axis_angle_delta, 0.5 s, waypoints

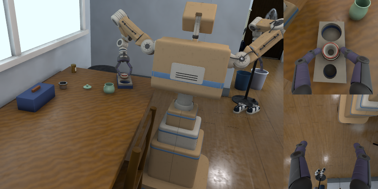R 336 -381 193, -10 0 -100, 0 100 0, 126, tips 0 -74 146, 0 74 147. L 105 471 63, -56 -32 -77, -49 87 0, 53, tips 0 35 146, 0 -35 146. Base. Camera -1460 -138 698, 87 26 -43, 32 -95 7

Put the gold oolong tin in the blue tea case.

right position: 0.0 0.0 0.0; index: 0.0 0.0 0.0
left position: -0.1 3.6 4.6; rotation: -0.08 -0.52 -0.85 7.0; gripper: 6.1; thumb: 0.0 0.4 0.0; index: 0.0 -0.4 0.0
base: 0.0 0.0 0.0
